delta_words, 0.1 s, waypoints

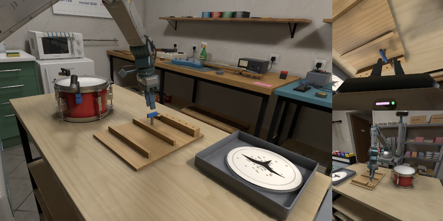R -45 287 769, 17 99 3, -42 4 91, 30. Base. Camera 381, 2 37 93, 100 -6 0

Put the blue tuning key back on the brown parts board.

R right 10 near 14 tipnear 3 ccw 18 tipleft 9 B500500500
